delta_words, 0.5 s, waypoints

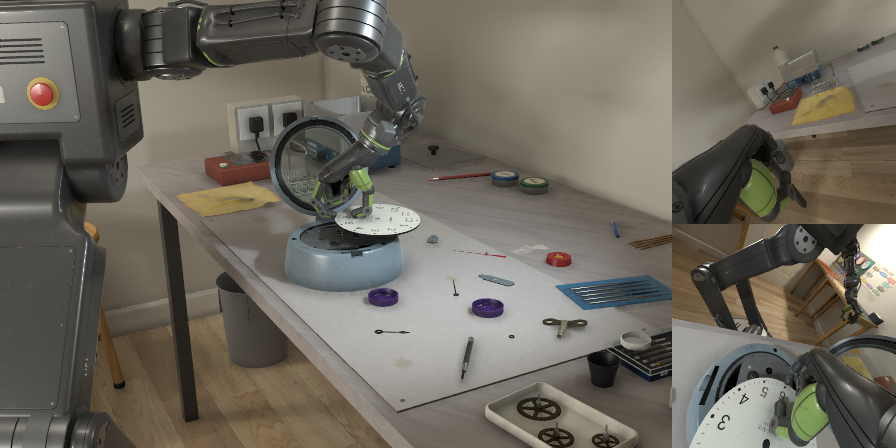R -6 470 1370, 2 100 -4, -99 2 13, 14, tips 18 26 107, 17 65 109, 7 45 63, -10 43 56, -22 42 51. L -525 503 1689, 34 93 14, -52 31 -80, 3, tips 17 -34 107, 18 -60 107, 6 -43 74, -10 -40 66, -21 -39 59. Base. Camera 554, -1 33 94, 100 4 0

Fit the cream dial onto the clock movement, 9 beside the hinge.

R left 52 near 20 tipnear 1 ccw 18 close 14t499511494i502488494m500500500r501499501l500500500 L down 1 open 1t500500500i500500500m500500500r500500499l500500500 B500500500
